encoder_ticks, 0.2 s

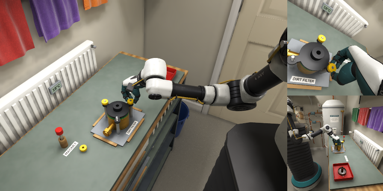R joints -3 29 109 2 -78 49, 417 -424 126, 1 1 -100, 77 -64 0, 14, tips 10 32 123, 24 65 125, 5 59 123, -10 42 56, -22 41 51. Torso joints 447. Base. Camera 336 234 756, 3 -74 -67, -100 -6 2
2018,2379,3284,2075,1156,2601,14,10,32,123,24,65,125,5,59,123,-10,42,56,-22,41,51,447,0,0,2048

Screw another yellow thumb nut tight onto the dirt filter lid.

2135,2238,3180,1840,978,2816,0,24,50,117,21,52,121,5,58,123,-10,43,56,-22,41,51,447,0,0,2048
